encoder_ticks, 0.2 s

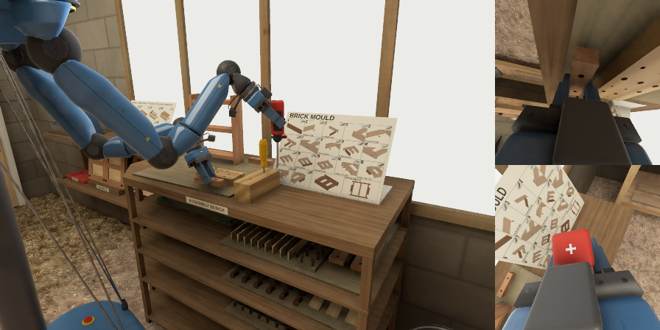R joints 11 32 108 -24 -99 21, 641 -417 278, 51 -50 -70, -70 -71 0, 46. L joints -33 23 83 18 -82 144, 531 -159 46, 17 -47 -87, 94 34 0, 29. Torso joints 642. Base. Camera -122 -1107 455, 63 71 -30, 74 -67 -3
2176,2409,3276,1779,927,2288,46,1671,2313,2991,2249,1119,3688,29,642,0,0,2048

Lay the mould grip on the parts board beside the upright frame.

2175,2409,3278,1778,925,2288,37,1670,2321,3038,2235,1059,3632,1,642,0,0,2048
